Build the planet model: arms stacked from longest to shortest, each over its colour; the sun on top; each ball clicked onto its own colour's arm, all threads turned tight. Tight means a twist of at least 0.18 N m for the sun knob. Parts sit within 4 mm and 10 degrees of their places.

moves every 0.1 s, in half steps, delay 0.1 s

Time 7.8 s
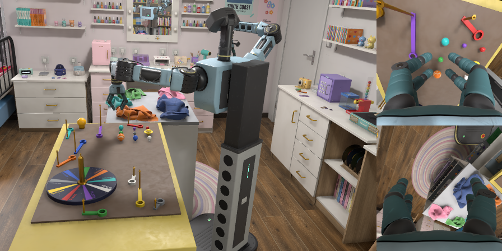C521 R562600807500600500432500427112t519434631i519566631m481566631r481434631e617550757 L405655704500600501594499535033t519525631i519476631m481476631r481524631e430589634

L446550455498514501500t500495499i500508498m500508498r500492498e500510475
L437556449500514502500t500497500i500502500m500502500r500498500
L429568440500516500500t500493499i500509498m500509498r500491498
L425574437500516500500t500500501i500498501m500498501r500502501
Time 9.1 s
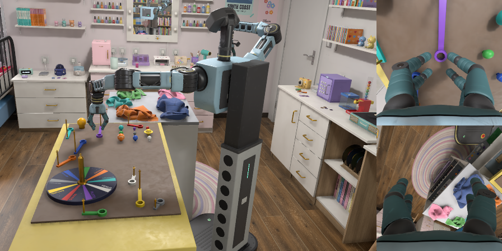C521 R562600807500600500432500427112t519434631i519566631m481566631r481434631e617550757 L384675685499600500598501519028t519522631i519478631m481478631r481522631e430597631

hold
hold
L495504503
L493506502
hold
hold
L497504503
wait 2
L500518502500502498500
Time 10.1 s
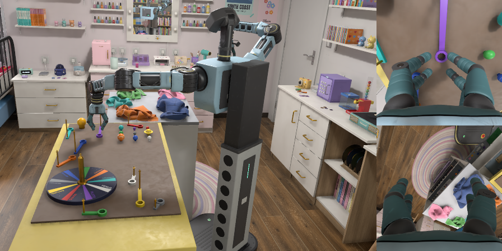C521 R562600807500600500432500427112t519434631i519566631m481566631r481434631e617550757 L384676686499600500598501519028t519522631i519478631m481478631r481522631e430597631

L502534500
L504550501
L504558501498502500500
L503552503
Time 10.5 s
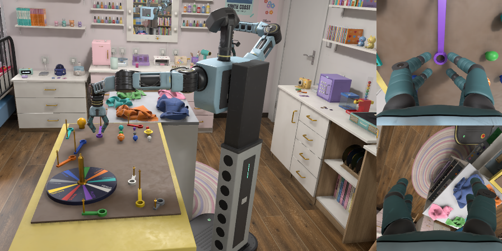C521 R562600807500600500432500427112t519434631i519566631m481566631r481434631e617550757 L385681685500600500598500518028t519522631i519478631m481478631r481522631e430600633

L501542502
L498526501
hold
hold
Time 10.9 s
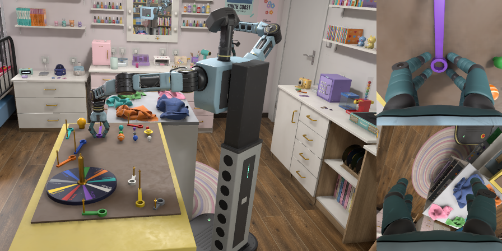C521 R562600807500600500432500427112t519434631i519566631m481566631r481434631e617550757 L386687686500600500598500517028t519522631i519478631m481478631r481522631e430602634

Lt500495500i500505500m500505500r500495500
hold
Lr500495500
Lt500494500i500505500m500505500r500495500
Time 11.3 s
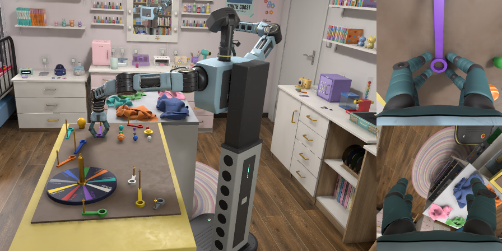C521 R562600807500600500432500427112t519434631i519566631m481566631r481434631e617550757 L386687686500600500599500517022t518519631i519481631m481480631r481519631e430602634

Li500505500m500505500r500495500
Lt500494500i500505500m500505500r500495500
Lt500494500i500505500m500506500r500495500
Lt500494500i500500499m500506500r500500499
